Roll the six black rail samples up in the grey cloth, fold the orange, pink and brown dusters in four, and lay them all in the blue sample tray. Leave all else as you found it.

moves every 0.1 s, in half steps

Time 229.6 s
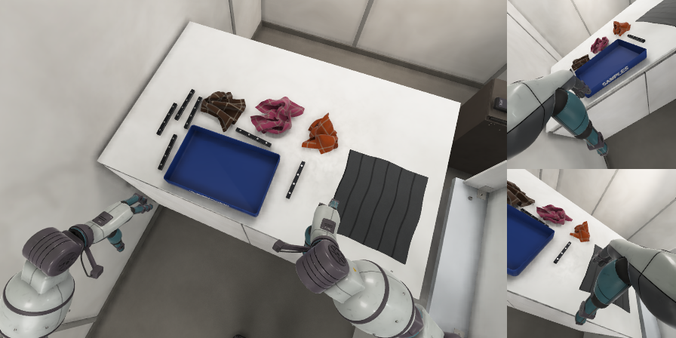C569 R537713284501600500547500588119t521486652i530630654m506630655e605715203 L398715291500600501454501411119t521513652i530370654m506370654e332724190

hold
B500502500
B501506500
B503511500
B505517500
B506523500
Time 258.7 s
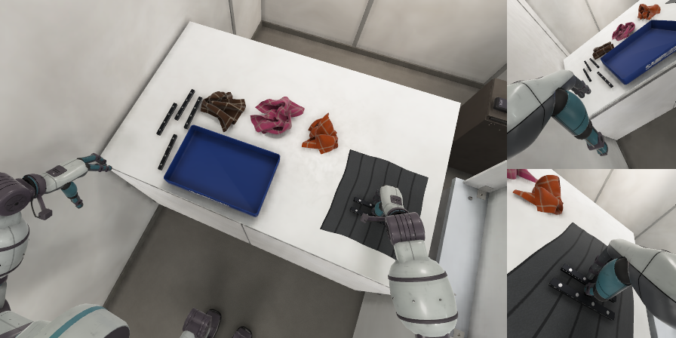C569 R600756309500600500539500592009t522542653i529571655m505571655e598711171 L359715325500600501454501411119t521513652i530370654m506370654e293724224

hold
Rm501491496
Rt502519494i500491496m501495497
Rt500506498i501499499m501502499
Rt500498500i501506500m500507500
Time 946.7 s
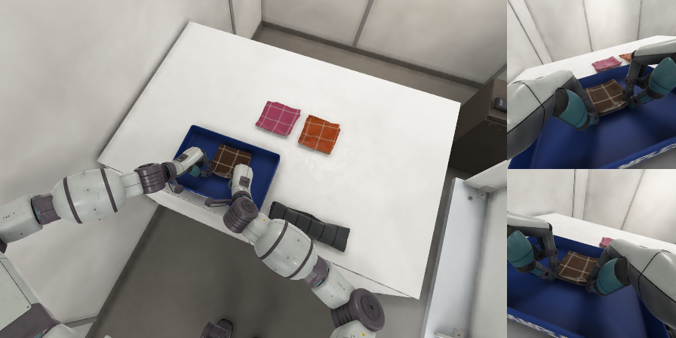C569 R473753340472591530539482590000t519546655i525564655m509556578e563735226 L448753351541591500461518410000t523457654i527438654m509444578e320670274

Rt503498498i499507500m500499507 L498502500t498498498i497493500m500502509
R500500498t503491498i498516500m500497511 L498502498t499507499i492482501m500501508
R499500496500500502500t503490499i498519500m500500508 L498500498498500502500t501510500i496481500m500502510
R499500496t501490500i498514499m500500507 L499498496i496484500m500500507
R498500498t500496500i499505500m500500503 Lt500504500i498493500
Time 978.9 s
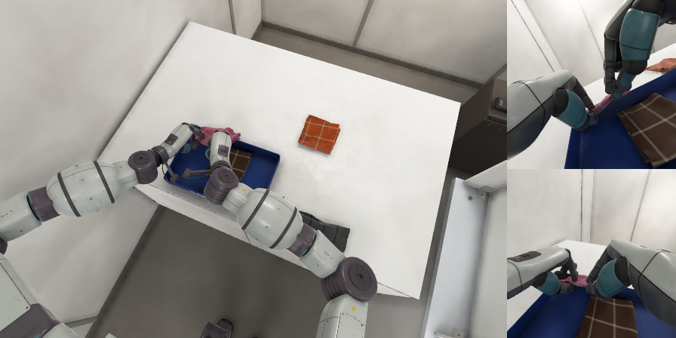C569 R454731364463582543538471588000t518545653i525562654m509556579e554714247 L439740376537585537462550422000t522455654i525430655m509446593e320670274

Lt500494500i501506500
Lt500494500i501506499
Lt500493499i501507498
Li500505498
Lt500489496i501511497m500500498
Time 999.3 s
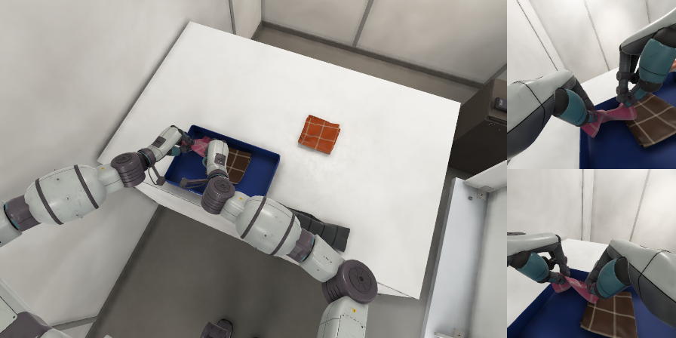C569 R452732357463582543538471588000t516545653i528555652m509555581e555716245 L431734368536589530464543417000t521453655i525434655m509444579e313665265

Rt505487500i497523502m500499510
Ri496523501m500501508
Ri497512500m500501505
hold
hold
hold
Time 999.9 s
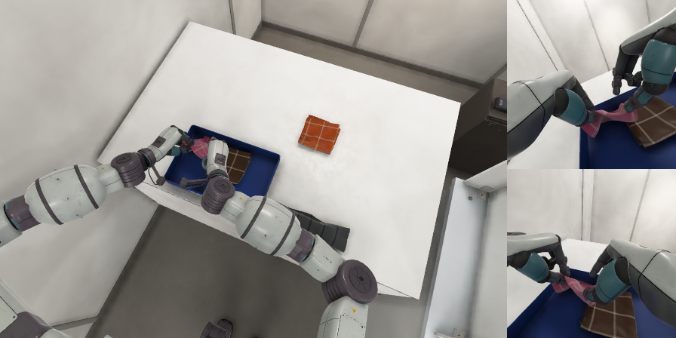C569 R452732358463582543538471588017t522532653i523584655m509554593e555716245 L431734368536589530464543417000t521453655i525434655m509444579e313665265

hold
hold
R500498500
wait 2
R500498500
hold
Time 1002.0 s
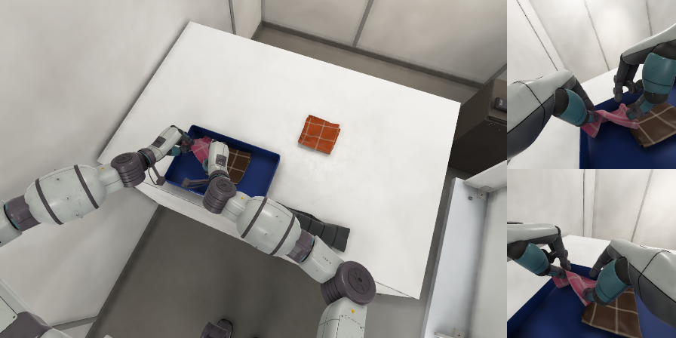C569 R451737357461583540537474589017t521532653i523584655m509554593e555718244 L431734368536589530464543417000t521453655i525434655m509444579e313665265

R498514498498498502500
R500510500498498502500
hold
hold
R500500500
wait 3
R500498500 L498504498498500502500
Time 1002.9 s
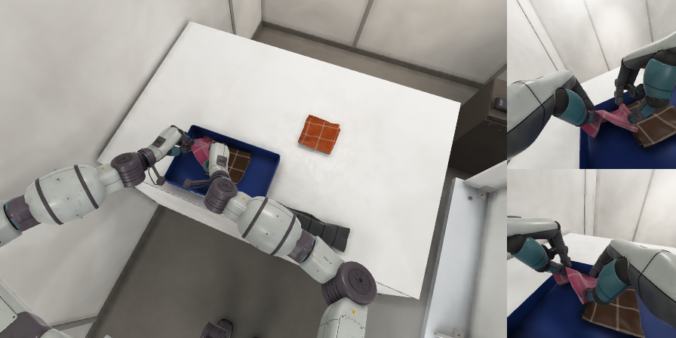C569 R451739357460583538536476590017t521532653i523584655m509554593e555718244 L431734368536589530464543417000t521453655i525434655m509444579e313665266

R502496498 L497508493
R502494498498502500500 L498514489496500501500
R505494497 L496518487496500501500
R503492496498502500500 L495520485495500503500
R505492497498502498500 L495520485493500503500
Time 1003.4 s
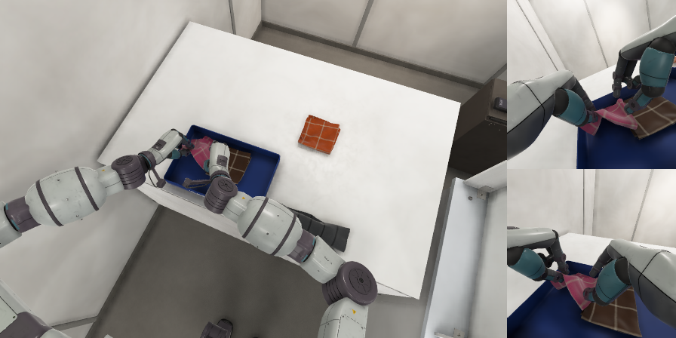C569 R452738357460583538537477590017t521532653i523584655m509554593e555718244 L430738365534590527463539416000t521453655i525434655m509444579e313665265

R505490497 L496518487493500503500
R505492497498502500500 L496518487493500503500
R505492497496502499500 L496520487493500503500
R505492497 L496522487491500502500
R505490497 L496522489491500504500
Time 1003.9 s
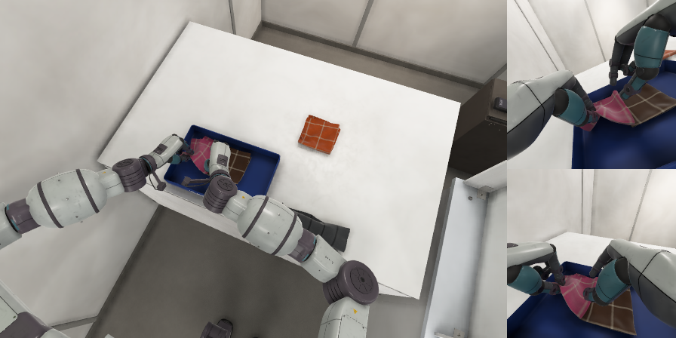C569 R453736356461585537538478590017t521532653i523584655m509554593e556716244 L429743362532592521462533414000t521453655i525434655m509444579e313665265

R507492497498500500500 L496522489491500504500
R507490497496500499500 L498522489489500504500
R507492497 L498524491489500504500
R505492497496500497500 L497522493489500504500
R505494497496500497500 L497522495489500506500
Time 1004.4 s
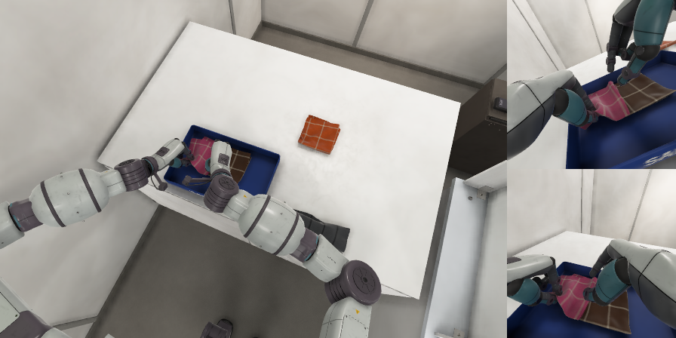C569 R454734355462586535538480590017t521532653i523584655m509554593e557715245 L428749359529595513461524411000t521453655i525434655m509444579e313666266

R503492496 L497518495491500504500
R505496497498500500500 L498514498493500503500
L498508498
hold
hold
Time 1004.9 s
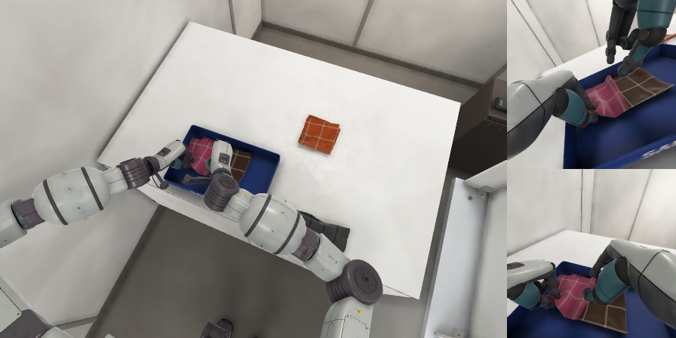C569 R455733354463586534538481591017t521532653i523584655m509554593e558714245 L428752358527596509461519410000t521453655i525434655m509444579e314666267

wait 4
L500500502
L497502504
L495502507498500502500
L492502509
L495502507
L497502506
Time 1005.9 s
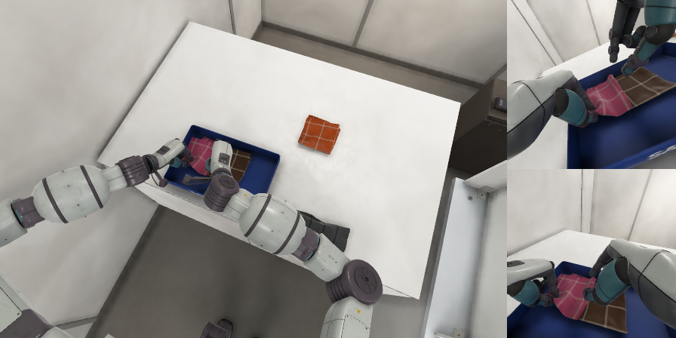C569 R455733354463586534538481591017t521532653i523584655m509554593e557714245 L427752360526596508461518410000t521453655i525434655m509444579e315666268

hold
hold
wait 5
L498500498t502487496i502510497m500501503
L498500498498500502500t501502498i500495499m500500507
L499500496t501511499i498483501m500503510
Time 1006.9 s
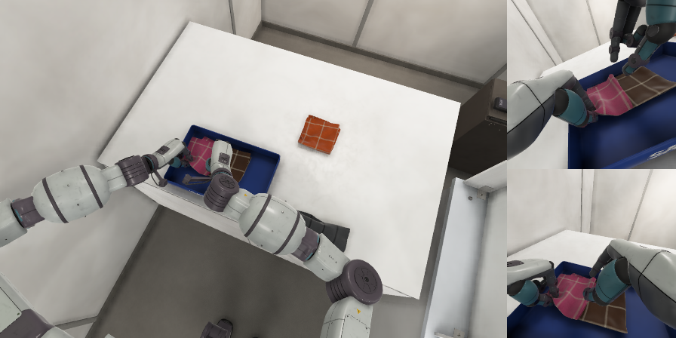C569 R455733354463586534538481591017t521532653i523584655m509554593e557714245 L426752360525596507461517410000t521453654i525433656m509445581e314666268

Lt500514499i498484499m500501510
L499500496498500500500i498487499m500500507
L497498495t499505500i499497499
L497498495498500500500t500501500m500499502
hold
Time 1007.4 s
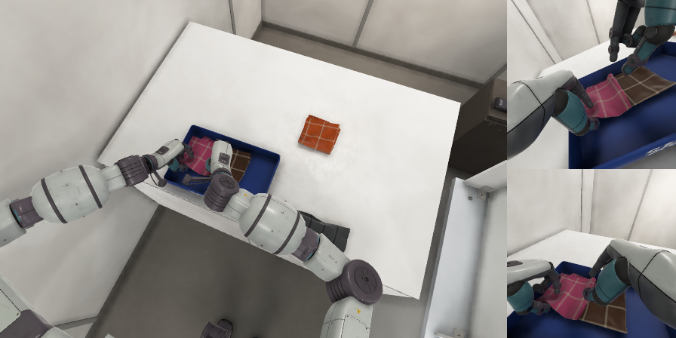C569 R455733354463586534538481591017t521532653i523584655m509554593e557714245 L426752359525597506461516410014t521466653i523418655m509446592e314666267

L498500498498500502500i500501500
L498500498
L499498496
hold
hold
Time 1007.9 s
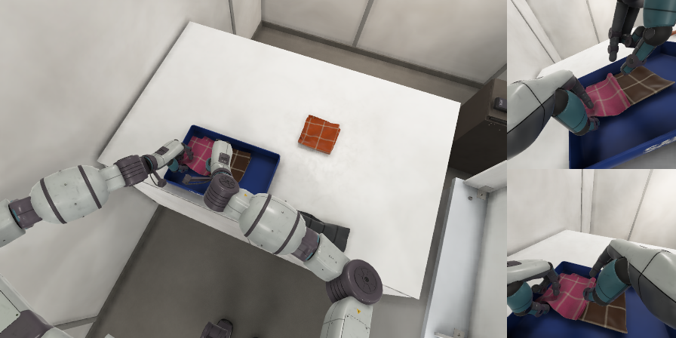C569 R455733354463586534538481591017t521532653i523584655m509554593e557714245 L426751358525597505460515409013t521466653i523419655m509445593e314666267

hold
L500496500498500500500
L500488500
L500480500496500499500
L500474498496502501500
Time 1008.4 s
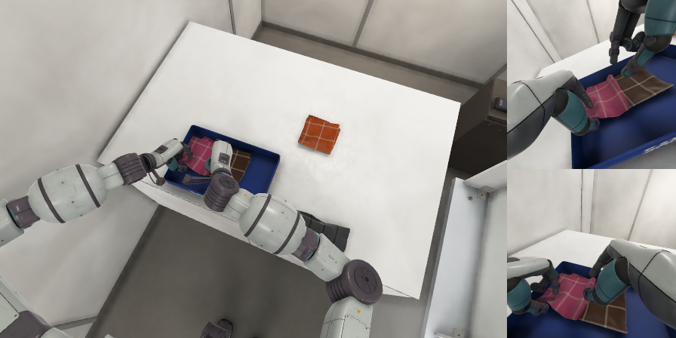C569 R455733354463586534538481591017t521532653i523584655m509554593e557714245 L426749358525597503460513409013t521466653i523419655m509445593e314665266

L502470498494502499500
L502470498
L500472500496500499500
L500474500496500499500
L502478500496500499500
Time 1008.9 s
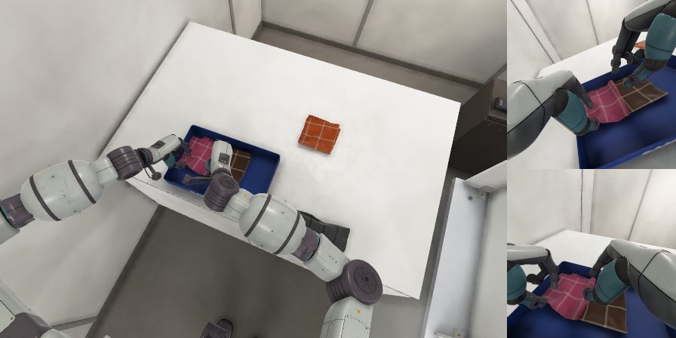C569 R455733354463586534538481591017t521532653i523584655m509554593e557714245 L426742357525597499460510409013t521466653i523419655m509445593e313664265

L502484498496500499500
hold
L500496500
hold
hold
R509494504496502499500t500499500i500501499 L509488504t500502500i500498500
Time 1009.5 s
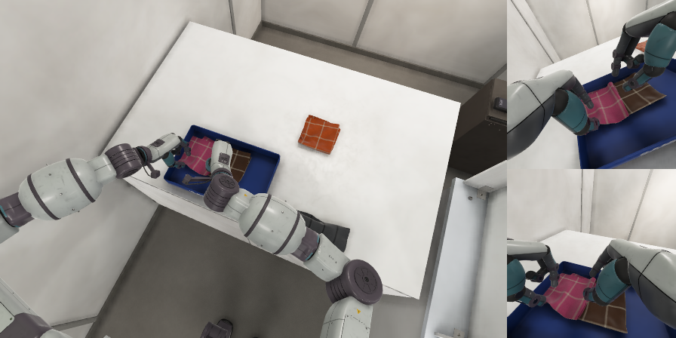C569 R455733354463586534538481591017t521532653i523584655m509554593e557714245 L426740357526597498460509409013t521466653i523419655m509445593e313664265

R525486509494502499500t500495500i500505499 L523474508500500498500t500505500i499495500
R544478514492500499500t500492500i499508500 L545460512501500494500t500507500i499493500
R562480518491500496500t500492500i499508500 L560456515501502492500t500505500
R572484519491500496500e538468495 L572464517503502492500
R578492518492502497500e541474489 L580476519503502492500
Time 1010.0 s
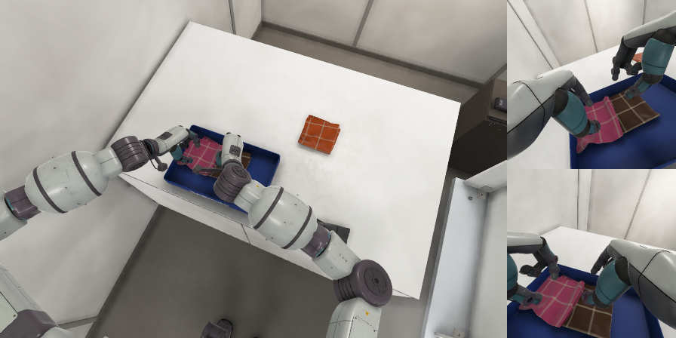C569 R467729357465589528538486591029t521524653i522593654m509554593e563708245 L438731360530595499460512409023t521472653i522412655m509445593e317665271

R582498517494502497500e544480484 L582488517505502493500
R581502515494502499500e542484481 L585492516505502493500
R581502513494500499500 L585496516506500491500
R581502513494500497500 L585496516506500491500
R581502515494502497500 L585498516507502493500
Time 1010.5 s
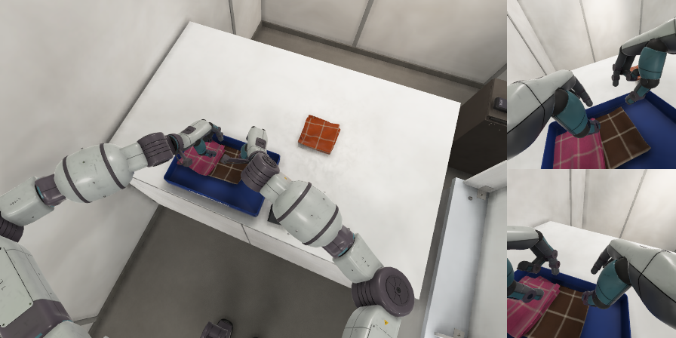C569 R487729360467591524539490592030t521523653i522593654m509554593e573704240 L459729364536593502460518410023t521472653i522412655m509445593e328671284

R581504515494502497500e534482482 L585496516507502493500e552518546
R581504513494502497500 L585498516505502493500e553518544
R583506513494502497500 L585498516506502491500e555520543
R583508513494500497500 L585502516508500491500
R585510514494500497500 L585504514507500493500
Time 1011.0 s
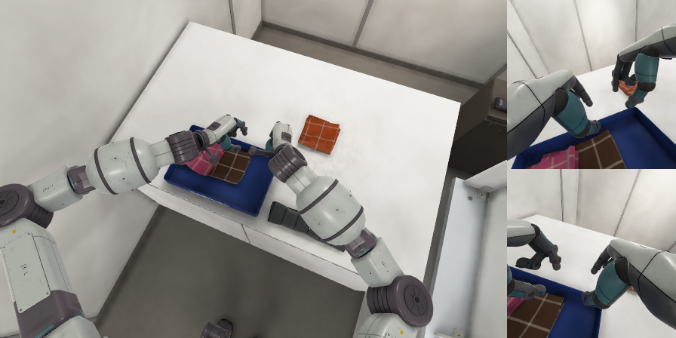C569 R508730364470593519540494592030t521523653i522593654m509554593e581700236 L481728368542590506459525412023t521472653i522412655m509445593e342676295

R583512511496502499500 L585508512507502493500
R586516510496502499500 L586510510507502493500
R584522507496502499500e526494478 L584514509507500493500e562534530
R584522507496500499500e526492478 L582516507509500494500e562532528
R584526507496500499500e522496480 L580518507509502494500
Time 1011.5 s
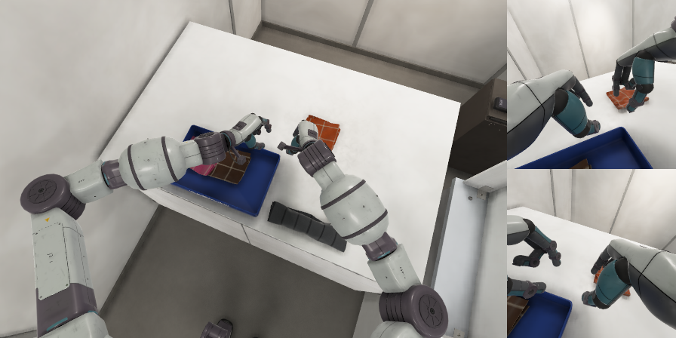C569 R530735366470594516540497591030t521523653i522593654m509554593e588699230 L503731371547588511460532414023t521472653i522412655m509445593e358684304

R584526505e520500479 L580518505509502494500
R584526505496502499500e518498481 L580518507509500494500
R584528505e515500486 L582520505509500494500
R584528507496500499500e512498488 L580520507507502493500
R580526507496500499500e510498490 L578520506507502495500
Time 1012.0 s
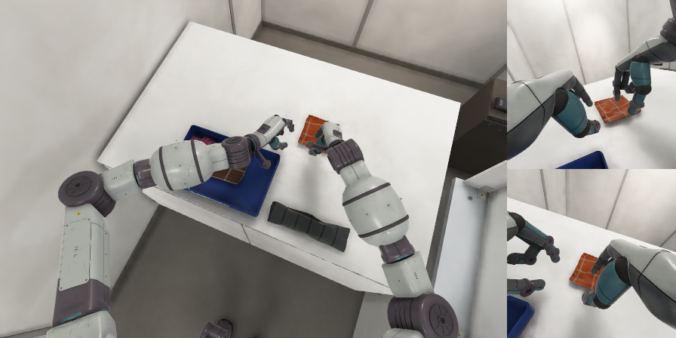C569 R551742367471595512541501591030t521523653i522593654m509554593e592699226 L524736373552584515460540417023t521472653i522412655m509445593e375694308

R566518506e507498493 L564514504507500495500
R548516503e507498495 L549510501
R526508501e505500495 L524506502505500497500
L508500499502500498500
hold
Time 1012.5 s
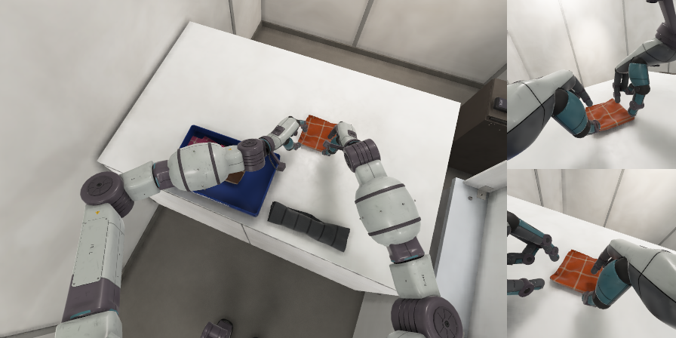C569 R562745367471595512541501591030t521523653i522593654m509554593e593698225 L535738374554582518461544419023t521472653i522412655m509445593e384699309

L498498500
R500502500
R500508500
R500514500
R498524500502500498500
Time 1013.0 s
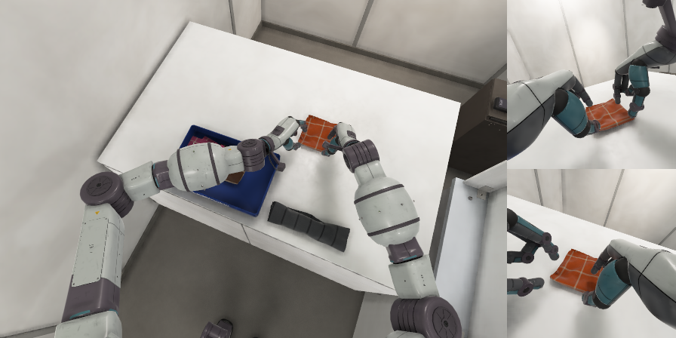C569 R562746367471595512541501591030t521523653i522593654m509554593e593699224 L535738373554582518461544419023t521472653i522412655m509445593e384699309

R498530500
R500534498504500499500
R500530498504500499500
R500524498
R500516500
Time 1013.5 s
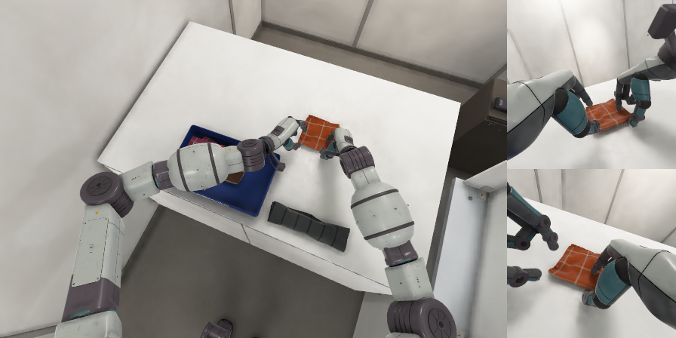C569 R562754367472595514541498591030t521523653i522593654m509554593e592703223 L535738373554582518461544419023t521472653i522412655m509445593e384699309

R500514500
R500512500
R500512500
R500512500
R500514500
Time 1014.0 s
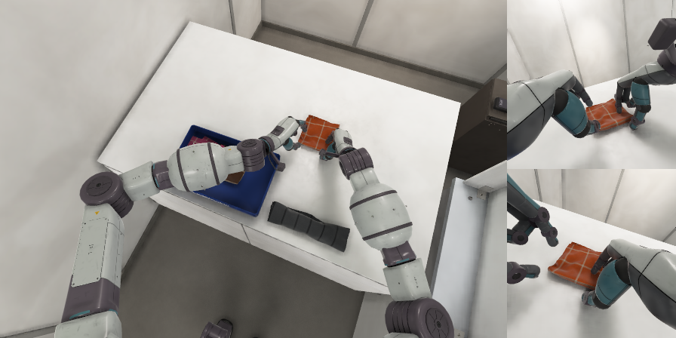C569 R562756367472595514541498591030t522523653i522593654m509554593e592704223 L534738373554582518461544419023t521472653i522412655m509445593e384699309

R500516500
hold
hold
Rt499504500i500497500
Rt499505500i500496500
hold
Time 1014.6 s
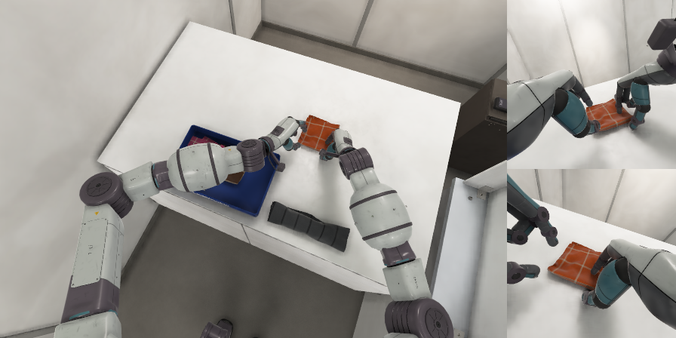C569 R562756367472595514541499591028t522524653i522591654m509554593e591704223 L534738373554582519461544419023t521472653i522412655m509445593e384699309

Ri500496500
Ri501496500
hold
Rt499500500i501496500
hold
Ri500497500
Ri500497500
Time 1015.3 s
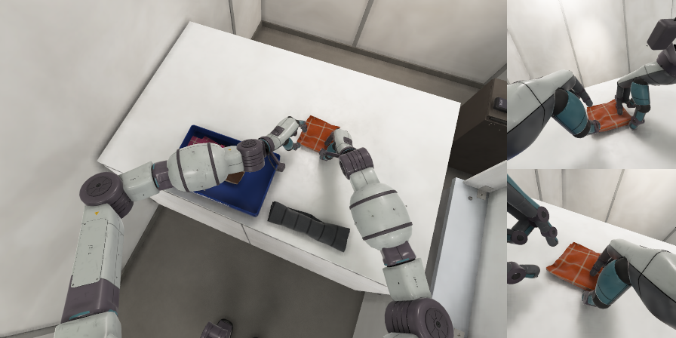C569 R562756367472595514541499591026t522523653i523585654m509554593e591704223 L534738373554582519461544419023t521472653i522412655m509445593e384699309

Ri500497500
Ri500496500
hold
Ri500496500
Ri500496500
hold
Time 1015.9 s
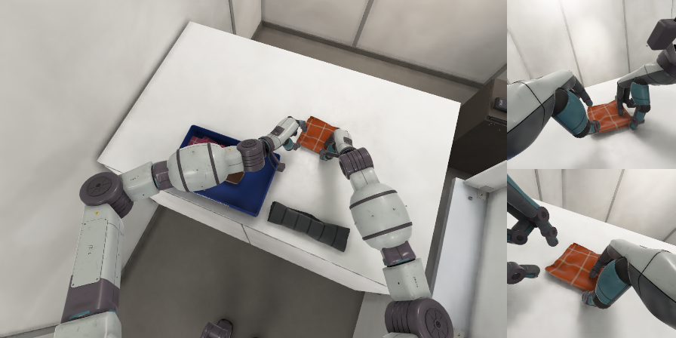C569 R562756367472595514541499591024t522523653i523581655m509554593e591704223 L534738373554582519461544419023t521472653i522412655m509445593e384699309

Ri501496500
Ri501496500
Ri501496500
Ri500496500
Ri500496500
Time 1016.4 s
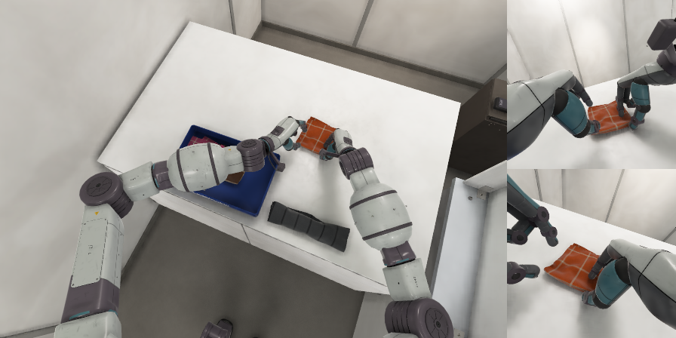C569 R562756367472595514541499591021t522523653i524576655m509554593e591704223 L534738373554582519461544419023t521472653i522412655m509445593e384699309

Ri500496500
Ri501495500
Ri501495500
Ri501495500
Ri500495500
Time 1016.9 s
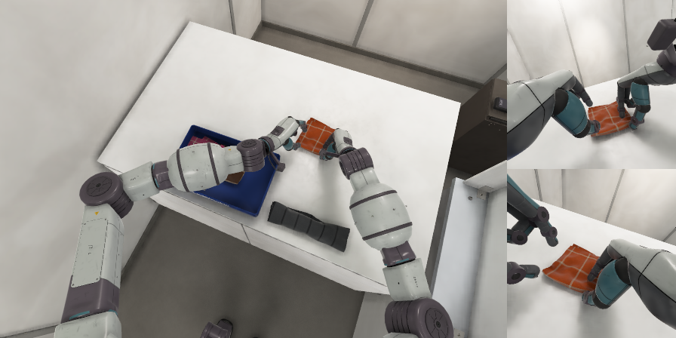C569 R562756367472595514541499591018t522523653i525570655m509554593e591704223 L534738373554582519461544419023t521472653i522412655m509445593e384699309

Ri500494500
Ri501494499
Ri501494498
Rt500508499i501495498
Rt501518497i502486495m500500497
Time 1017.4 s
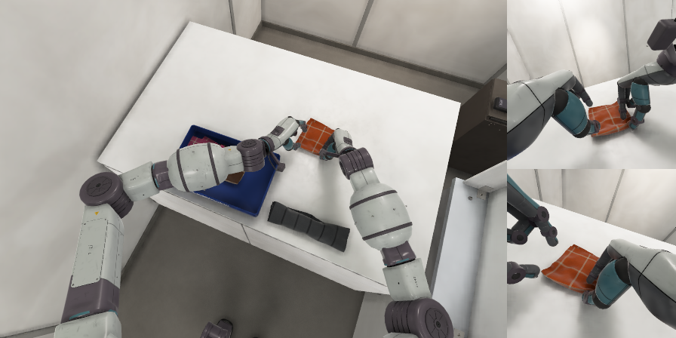C569 R562756367472595514541499591014t522524653i526562654m509554593e591704223 L534738373554582519461544419023t521472653i522412655m509445593e384699309

Rt502528494i504479491m500499496
Rt502530493i504478490
Rt501524494i504482491m500500496
Rt501524493m500500496
Rt501527492i504480489m500500496
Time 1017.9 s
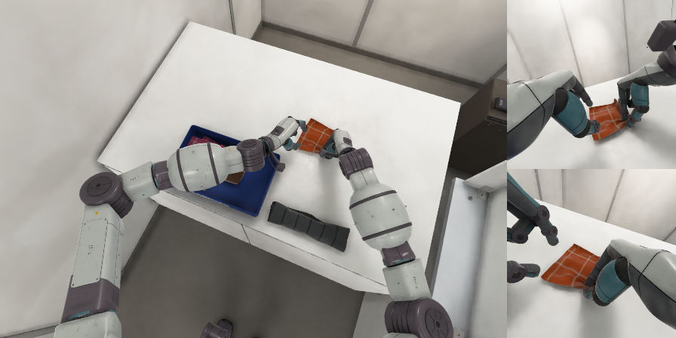C569 R562756367472595514541499591000t523534652i527554652m509554587e591705223 L534737373554582519461544419023t521472653i522412655m509445593e384699309

Rt501528492m500500496
Rm500500496
Rt501528492m500500496
Rm500500497
Rt501528491m500501497
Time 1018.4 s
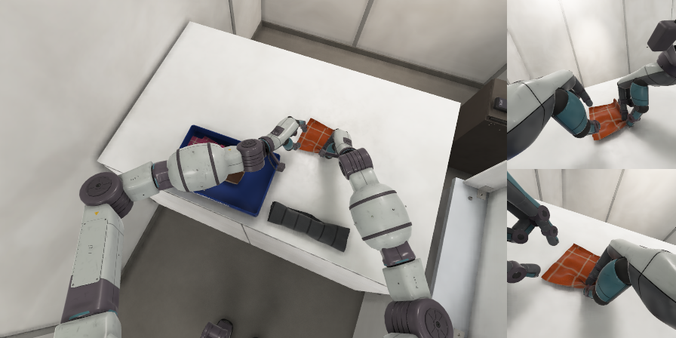C569 R562756367472595514541499591000t523536653i527555652m509554581e591705223 L534737373554582519461544419023t521472653i522412655m509445593e384699309

hold
Rm500502499
Rm500502499
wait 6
R502510502t501525492i504481490
R502506502502500498500t501523493i503483491
R502500502t501521494i503484492
R502494502504500499500t501520495i503485493
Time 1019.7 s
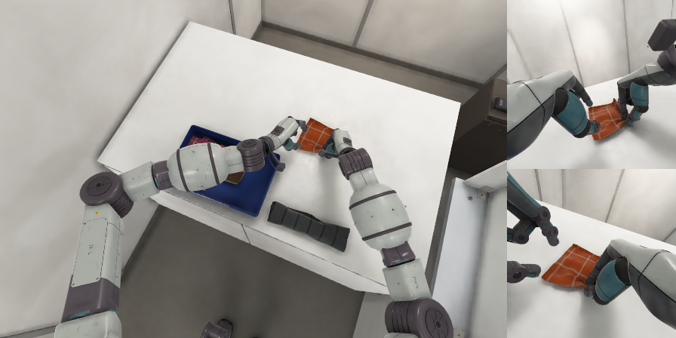C569 R562756367472595514541498591000t523537653i527556652m509556578e592705223 L534738373554582518461544419023t521472653i522412655m509445593e384699309

R502488500t500519495
R502482500504500499500t500513497i502491496 L500500500
R502480500t500507498i501495498e509488498
R500482502505502497500
R501482504505502497500i500495498
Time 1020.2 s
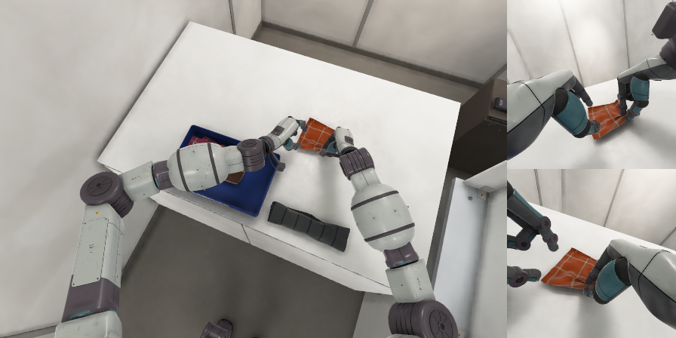C569 R562752368474595518541494591000t522537653i527558653m509556578e593703222 L534738373554582518461544419023t521472653i522412655m509445593e384699309

R501480504507500497500
R503476505509498498500t500507499
R503478505509500496500
R503480507509500496500
R503480507509500498500
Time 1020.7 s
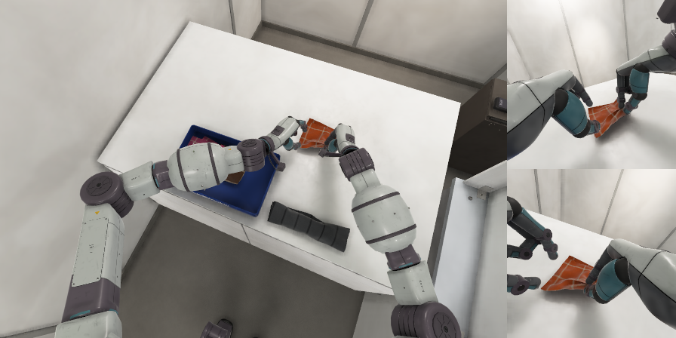C569 R563746369477594524541487590000t522538653i526558653m509556578e594703221 L535738374554582518461544419023t521472653i522412655m509445593e384699309

R503484505507500497500
R504488503505500497500
R502492502
R500496502502500500500
hold
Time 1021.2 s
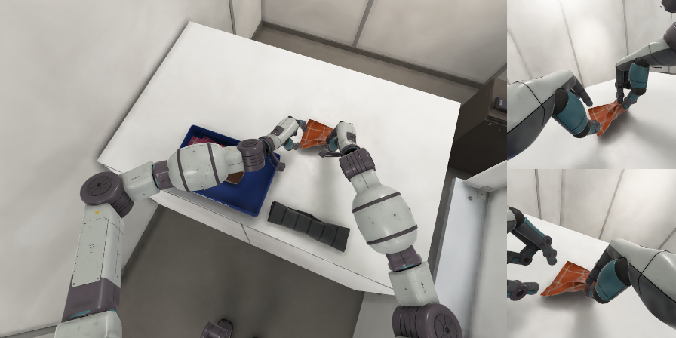C569 R563743370479594528540483590000t522538653i526558653m509556578e595703220 L534738374554582518461544419023t521472653i522412655m509445593e384699309

R500502500
hold
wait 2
L502506498500498500500
L505512495500496502500
L510520490499492504500
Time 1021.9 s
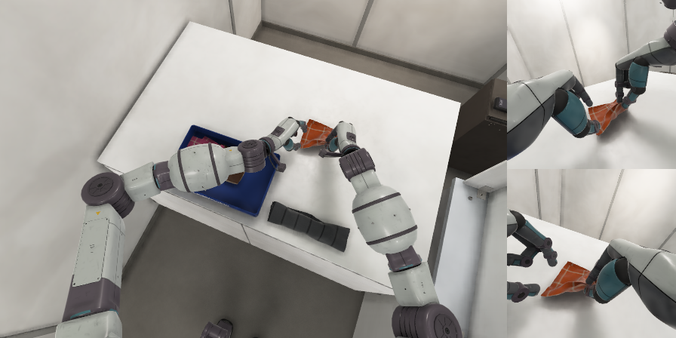C569 R563744370478594528540483590000t521538653i526558653m509556578e595703220 L535739373553583519462543418023t521472653i522412655m509445593e385700309

L513524486501490506500
L513530484501488506500
L513528486499488506500
L514526488499490506500
L514526492499492506500
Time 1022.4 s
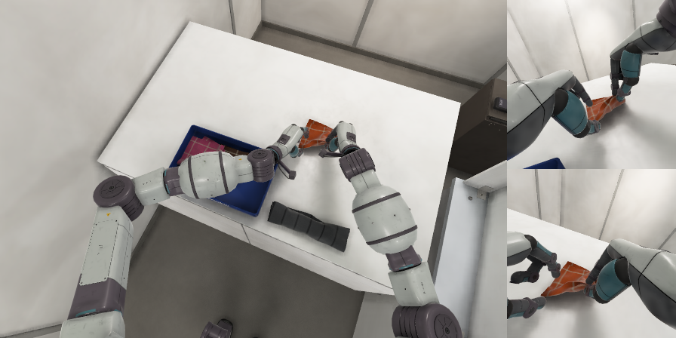C569 R563744370478594528540483590000t521538653i526558653m509556578e595703220 L538745370547585523467541415023t521472653i522412655m509445593e391706308

L510522500499494504500
L509514508
L506510513
L504510513
L504508511
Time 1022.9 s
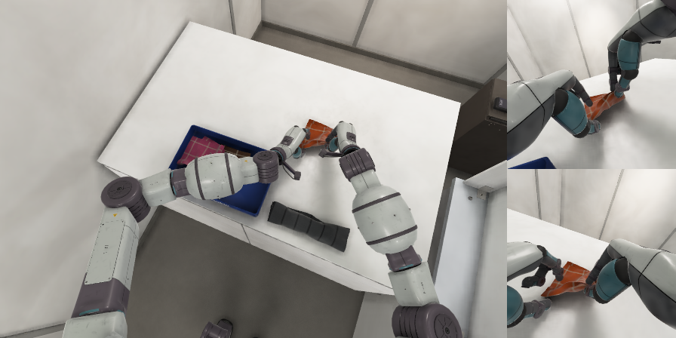C569 R563744370478594528540483590000t521538653i526558653m509556578e595703220 L540750372545586524469540414023t521472653i522412655m509445593e394708308

L504504509e508496503
Le504494503
hold
hold
hold
Lt500496500i500502500
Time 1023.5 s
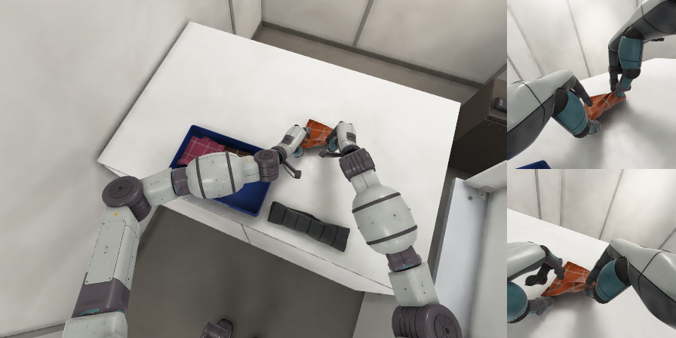C569 R563744370478594528540483590000t521538653i526558653m509556578e595703220 L540750373545586524469540414023t521472653i522412655m509445593e395708308

Lt500493500i500505500
Li501505500
Lt500495500i501505500
Lt500496500i501505500
Lt500496500i500505500
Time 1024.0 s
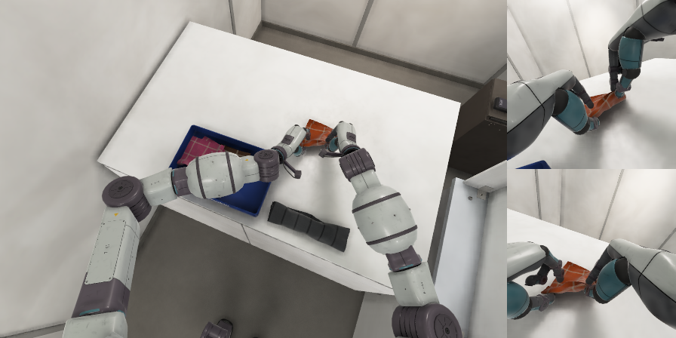C569 R563744370478594528540483590000t521538653i526558653m509556578e595703220 L540750373545586524469540414012t521464653i523419655m509445593e395708308

Lt500496500i500505500
Lt500496500i500505500
Lt500496500i501505500
Lt500495500i501505500
Lt500495500i501505500
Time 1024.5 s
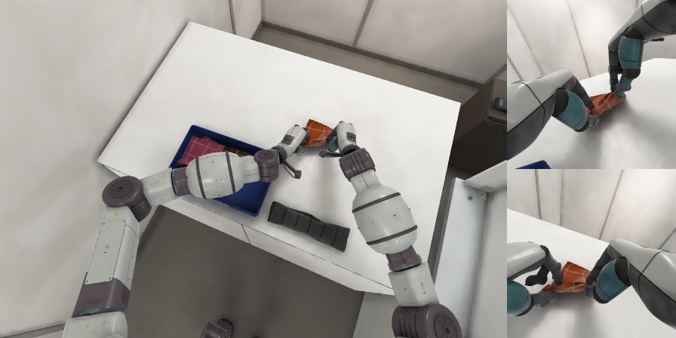C569 R563744370478594528540483590000t521538653i526558653m509556578e595703220 L540750373545586524469540414002t522458653i524426655m509445593e395708308

Lt500495500i501505500
Lt500495500i501505500
Lt499495500i500505500
Lt500495500i500505500
Lt500495500i501506500
